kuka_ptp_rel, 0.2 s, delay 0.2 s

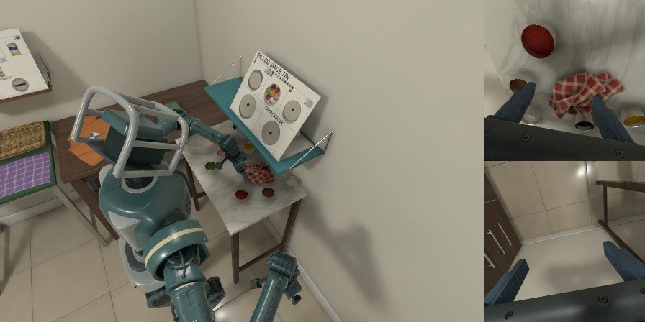R joints 89 102 -87 135 86 -83 33, 302 -388 204, 17 0 -99, 0 100 0, 110. L joints 69 43 -79 115 60 -83 61, 457 138 134, 29 -8 -95, 17 99 -3, 82. Torso joints 426. Base. Camera 46 -544 1084, 34 58 -74, 86 -51 1

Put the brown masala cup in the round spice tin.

L: PTP_REL {A1 -1.41, A2 -6.56, A3 -1.22, A4 -8.00, A5 -3.98, A6 4.44, A7 -3.03}
